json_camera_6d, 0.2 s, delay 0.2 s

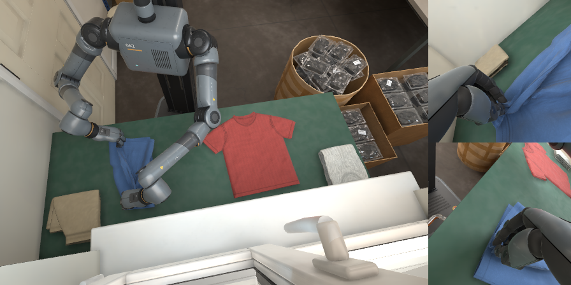R -456 -13 1011, -18 38 91, 98 -1 20, 0, tips 17 52 119, 25 62 123, 6 60 124, -14 59 121. L -332 236 913, -18 40 90, 97 -7 22, 0, tips 15 -49 122, 25 -62 124, 6 -63 124, -14 -59 121. Base. Camera 974, 1 -38 -93
{"right": {"position": [-0.456, -0.013, 1.011], "rotation": [-0.082, -0.926, 0.367, 0.980, -0.008, 0.200], "gripper": 0.000, "thumb": [0.017, 0.052, 0.119], "index": [0.025, 0.062, 0.123], "middle": [0.006, 0.060, 0.124], "ring": [-0.014, 0.059, 0.121]}, "left": {"position": [-0.332, 0.236, 0.913], "rotation": [-0.148, -0.916, 0.372, 0.972, -0.066, 0.224], "gripper": 0.000, "thumb": [0.015, -0.049, 0.122], "index": [0.025, -0.062, 0.124], "middle": [0.006, -0.063, 0.124], "ring": [-0.014, -0.059, 0.121]}, "base": [0.000, 0.000, 0.000]}

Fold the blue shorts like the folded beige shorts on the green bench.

{"right": {"position": [-0.474, -0.013, 1.011], "rotation": [-0.081, -0.929, 0.362, 0.970, 0.010, 0.244], "gripper": 0.000, "thumb": [0.022, 0.073, 0.106], "index": [0.024, 0.046, 0.117], "middle": [0.006, 0.051, 0.120], "ring": [-0.014, 0.058, 0.121]}, "left": {"position": [-0.339, 0.237, 0.912], "rotation": [-0.154, -0.915, 0.372, 0.972, -0.072, 0.226], "gripper": 0.000, "thumb": [0.022, -0.078, 0.104], "index": [0.024, -0.045, 0.118], "middle": [0.006, -0.052, 0.120], "ring": [-0.014, -0.059, 0.120]}, "base": [0.000, 0.000, 0.000]}
